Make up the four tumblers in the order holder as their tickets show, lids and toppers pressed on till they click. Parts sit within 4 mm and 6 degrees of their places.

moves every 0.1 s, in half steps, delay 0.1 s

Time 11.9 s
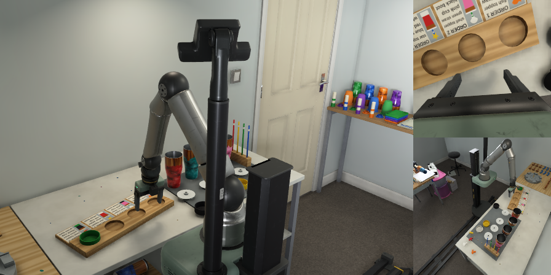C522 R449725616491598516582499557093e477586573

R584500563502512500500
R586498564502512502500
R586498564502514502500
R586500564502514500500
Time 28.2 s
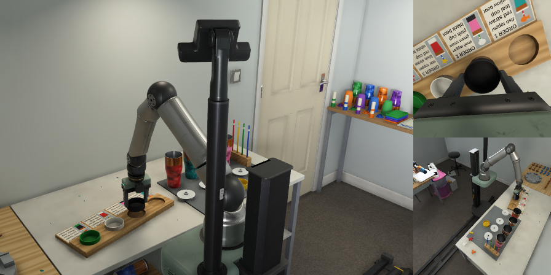C522 R430728622493599512586500551075e465595574

R500534500
R500534502
R500526502
R500524500
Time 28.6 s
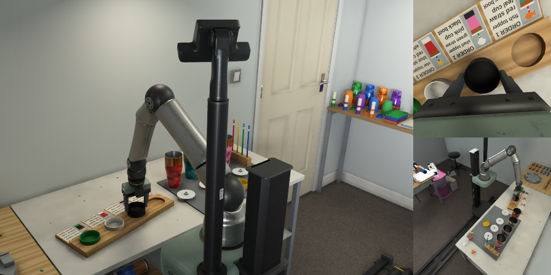C522 R430735622493599512586500551075e462599577

R500522498
R500514498
hold
hold
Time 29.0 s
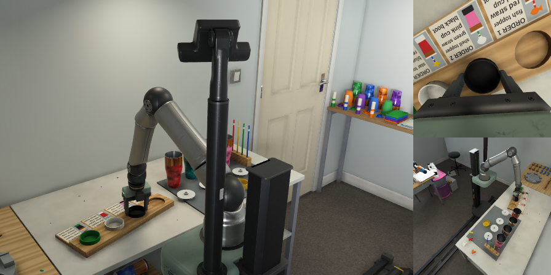C522 R430738622493599512586500551075e461601579

hold
R500500500500500500515
hold
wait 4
R502474502
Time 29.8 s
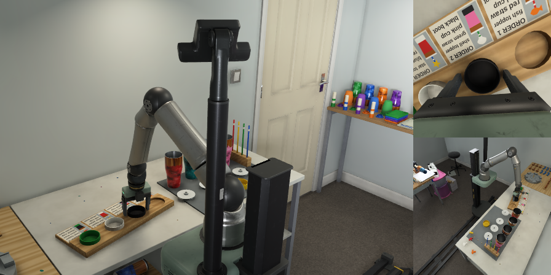C522 R430738622493599512586500551090e461601579

R509448504
R536440515
R567450527500500500503
R587470536
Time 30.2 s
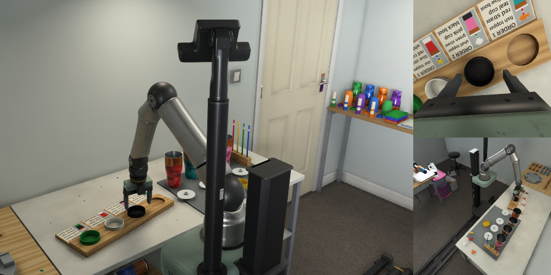C522 R435728624493599512586500551092e470593577

R593488538
R596498542
R598500541
R598500539
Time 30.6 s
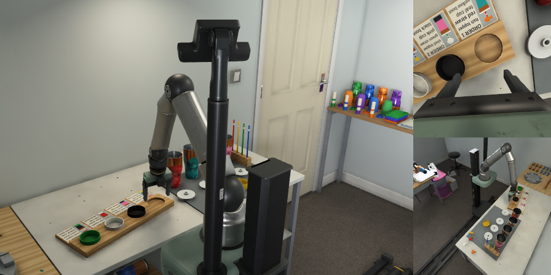C522 R456725633493599512586500551093e484589585

R596500540500500500503
R598498541
R598498539
R598502539
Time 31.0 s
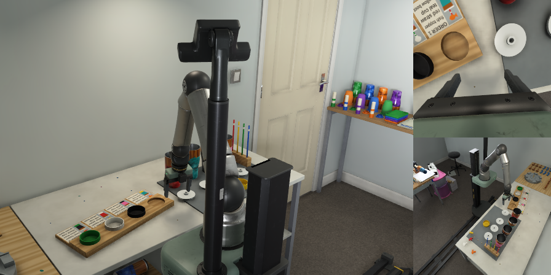C522 R478725641493599512586500551096e499589591

R591506539
R571512530
R544516518
R520512508
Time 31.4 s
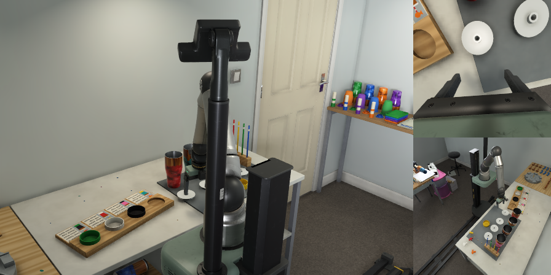C522 R495726648493599512586500551096e508591596

R507504503
hold
hold
B500497500
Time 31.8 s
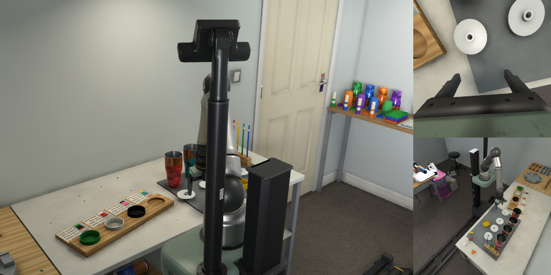C522 R497728649493599512586500551096e510592597

B500488500
B500476500
B500464500
B500454500
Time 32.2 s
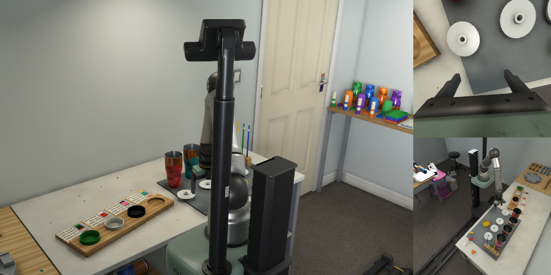C522 R503728654493599512586500551096e514592600

B500446499
B500440499
B500438500
B500438500
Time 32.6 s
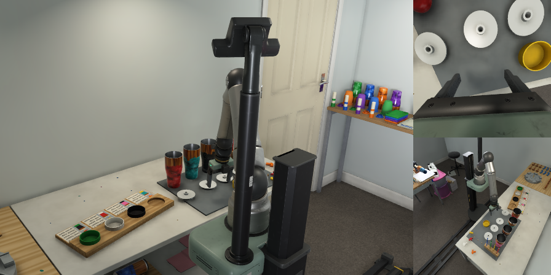C522 R522728670493599512586500551096e532592615

B500441500
B500447500
B500455500
B500464499
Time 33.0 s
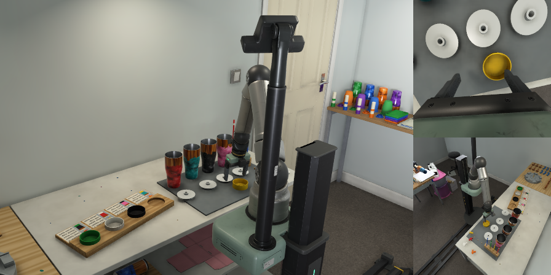C522 R541728687493599512586500551096e552592632

B500475499
B500488500
hold
hold
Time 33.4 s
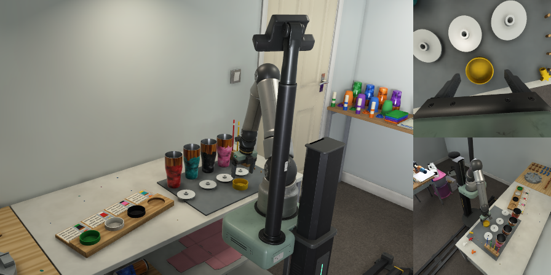C522 R548728693493599512586500551096e561592640

hold
hold
R500502500
R498516498
R496532499
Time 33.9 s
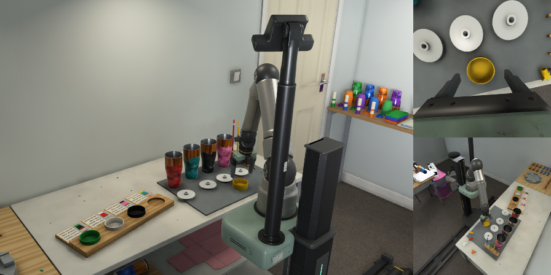C522 R548728692493599512586500551096e560592640

R496540499
R497540496
R498534498
R500526500
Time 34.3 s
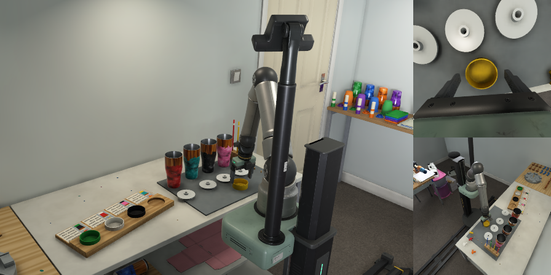C522 R547737692493599512586500551096e560598646

R500516500
hold
hold
R500500500500500500473
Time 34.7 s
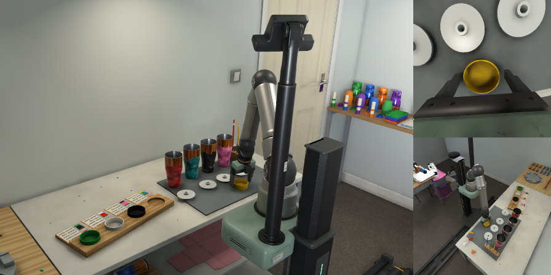C522 R547740692493599512586500551096e560599647

hold
hold
hold
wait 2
R495474497
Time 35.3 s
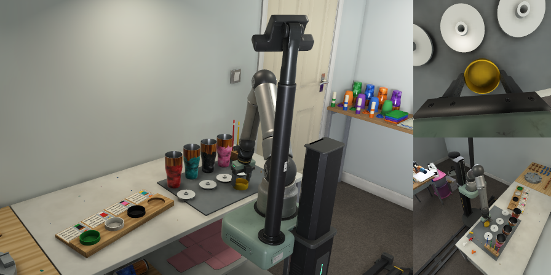C522 R547740692493599512586500551075e560599647

R486450493500498500500
R457446478500496500500
R428458466500494500500
R412474459500490498500
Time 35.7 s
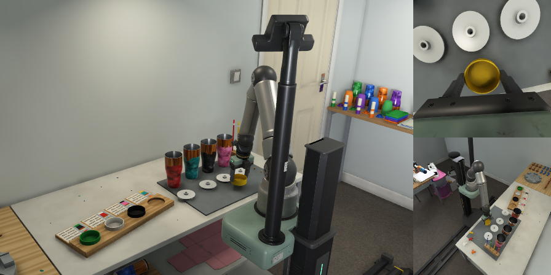C522 R540730689492599512585500552075e554592639

R408486457500490500500
R405494456500490500500
R405496456500490500500
R405498456500490500500
